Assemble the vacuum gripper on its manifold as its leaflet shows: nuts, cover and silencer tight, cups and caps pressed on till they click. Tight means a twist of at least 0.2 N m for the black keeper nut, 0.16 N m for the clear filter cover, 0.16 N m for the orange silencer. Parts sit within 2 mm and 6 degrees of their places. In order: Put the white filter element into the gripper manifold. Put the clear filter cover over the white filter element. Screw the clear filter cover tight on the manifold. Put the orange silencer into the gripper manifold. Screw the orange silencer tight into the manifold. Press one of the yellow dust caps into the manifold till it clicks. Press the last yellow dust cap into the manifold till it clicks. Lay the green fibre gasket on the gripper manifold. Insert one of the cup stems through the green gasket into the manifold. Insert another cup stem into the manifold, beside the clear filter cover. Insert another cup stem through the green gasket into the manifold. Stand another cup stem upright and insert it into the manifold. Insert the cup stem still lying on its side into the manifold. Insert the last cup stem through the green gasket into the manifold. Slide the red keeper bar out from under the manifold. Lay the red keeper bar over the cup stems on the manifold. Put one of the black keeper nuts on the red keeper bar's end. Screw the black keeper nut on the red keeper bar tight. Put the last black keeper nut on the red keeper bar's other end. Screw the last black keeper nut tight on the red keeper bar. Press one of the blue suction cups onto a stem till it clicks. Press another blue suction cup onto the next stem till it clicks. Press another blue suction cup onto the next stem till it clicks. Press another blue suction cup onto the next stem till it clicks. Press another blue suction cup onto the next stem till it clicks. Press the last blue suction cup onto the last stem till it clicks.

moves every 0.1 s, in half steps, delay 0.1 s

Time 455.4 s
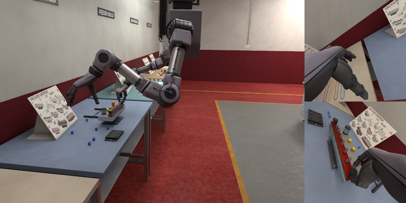C514 R439624747501600500414501449008t512530623i522562625m505543565r488541557l473539553e529540756 L424570526500600500600500509096t515512623i526395624m505394625r484394622l460398603e518563530

R500498503500564503500
R499498501501556501500
R499500501500550500500m500501499r500501499l500501499
R499498501500548500500
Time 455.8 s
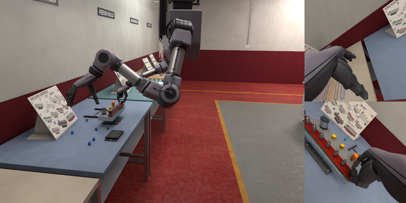C514 R439624748500600500400500490009t513530624i522562625m505544563r488542556l472540551e538545751 L424570526500600500600500509096t515512623i526395624m505394625r484394622l460398603e518563530

R500498503501548501500
R501500501501548501500
R500500500500548500500
R499498501500548500500
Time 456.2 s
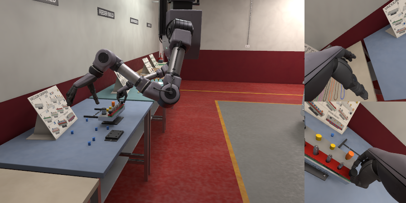C514 R439624748500600500403500524009t512530624i522562625m505545562r488543556l472540551e541551744 L424570526500600500600500509096t515512623i526395624m505394625r484394622l460398603e518563530

R500498500500548500500
R501498501501546499500t510533485
R501500501501548499500
R501500501501548499500
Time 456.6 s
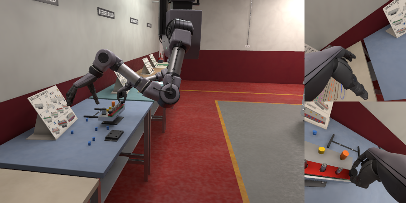C514 R440624748500600500416500555009t512530624i522562625m505545562r488543556l472540551e541558736 L424570526500600500600500509096t515512623i526395624m505394625r484394622l460398603e518563530

R500498500500548500500
R500498500500548500500
R500498500500548500500
R500500500501546499500
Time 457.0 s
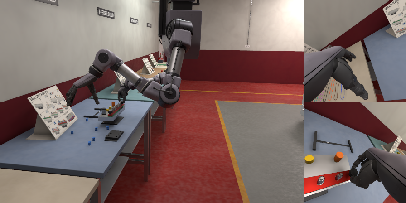C514 R440624747500600499440500580009t512530623i522562625m505545562r488543556l472540551e537565727 L424570526500600500600500509096t515512623i526395624m505394625r484394622l460398603e518563530

R501498501501546499500t512534485
R501498501501548499500
R501498501501542499500
R500498500500528500500
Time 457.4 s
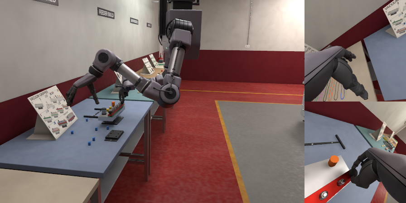C514 R440624747500600500465500594009t511530623i522562625m505545562r488543556l472540551e531570720 L424570526500600500600500509096t515512623i526395624m505394625r484394622l460398603e518563530

R500498500500520500500
R500498500500518500500t515534485
R500500500500516500500
R500498500500516500500
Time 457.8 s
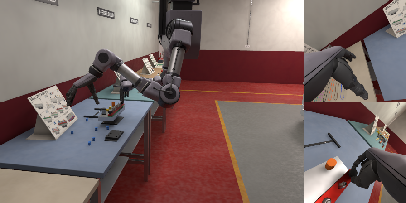C514 R440624747500600500483500599008t510530623i522561625m505545562r488543556l472540551e527571717 L424570526500600500600500509096t515512623i526395624m505394625r484394622l460398603e518563530

R500498500500516500500
R500500500500500500500
Rt516534484
hold
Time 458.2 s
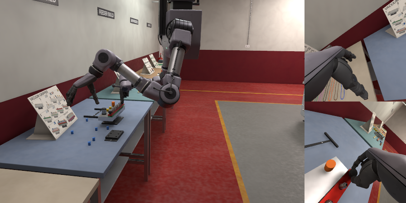C514 R440624747499600500487500599008t511530623i522561625m505545562r488543556l472540551e525572715 L424570526500600500600500509096t515512623i526395624m505394625r484394622l460398603e518563530

hold
hold
R500500500500508500500
R499500499500516500500
R499500499500526500500
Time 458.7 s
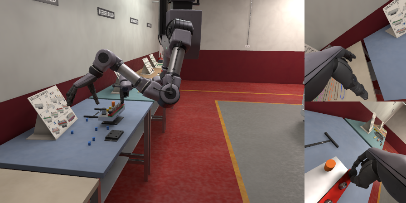C514 R440624747499600500489500599008t511530623i522562625m505545562r488543556l472540551e526572716 L424570526500600500600500509096t515512623i526395624m505394625r484394622l460398603e518563530

R499500499500530500500t516534484i498468483
R500500500500528500500
R500500500500524500500
hold
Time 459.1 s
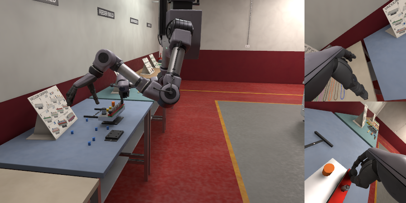C514 R440624747499600500507500600008t511530623i522561625m505545562r488543556l472540551e521573713 L424570526500600500600500509096t515512623i526395624m505394625r484394622l460398603e518563530

hold
R500500500500504500500t517535484
hold
hold
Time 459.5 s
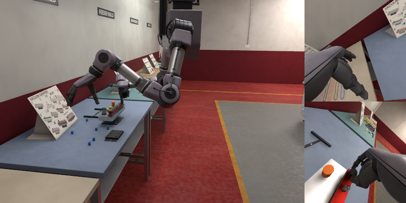C514 R440624747499600500511500599009t512530624i522562625m505545562r488543556l472540551e520573713 L424570526500600500600500509096t515512623i526395624m505394625r484394622l460398603e518563530

R499498501t513527490i498475488
Rt504510498i499491497
Rt499500500i500501500
Rt500500499
R500498500t501500500i500501500
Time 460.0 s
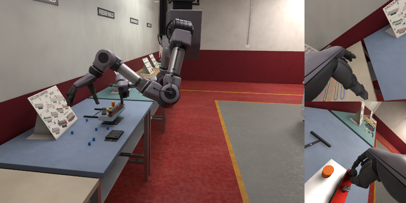C514 R440624747499600500511500599011t511528624i522563625m505545562r488543556l472540551e519573713 L424570526500600500600500509096t515512623i526395624m505394625r484394622l460398603e518563530

Rt501500500i500501500
Rt501498500i500502500
Rt501497500i500504500
R500498500t501498499i500502500
R500490500t501496500i500504500m500499504r500499503l500499503
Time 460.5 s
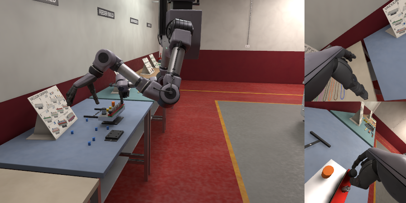C514 R440624747499600500512500599016t512525624i522566625m505545562r488543556l472540551e519573713 L424570526500600500600500509096t515512623i526395624m505394625r484394622l460398603e518563530

R500478500t502499500i500501500m500499506r500499505l500499504
R500460500t502500501r500499505l500499504
R500450500m500500506r500499506l500499505
R500454500499500499500t501501500m500500506r500499505
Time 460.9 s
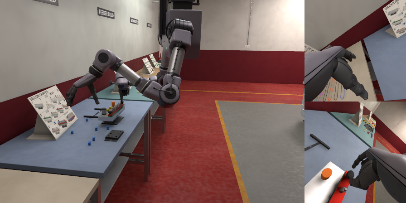C514 R440618747499600501512500599018t514524624i522568625m505544568r488541561l473539555e520572714 L424570526500600500600500509096t515512623i526395624m505394625r484394622l460398603e518563530

R500466500t501501500r500499504l500499504
R500482500l500499502
Rr500500501
Rr500500501
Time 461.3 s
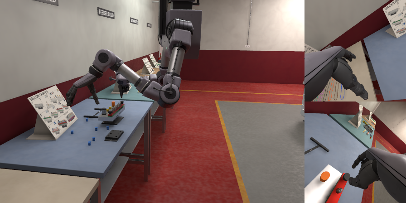C514 R440612747499600500512500599017t515525624i522568625m505544574r489540565l473538559e519571717 L424570526500600500600500509096t515512623i526395624m505394625r484394622l460398603e518563530

hold
B501501501
B505506506
B514517516
B524529528
Rm500499501 B533540538
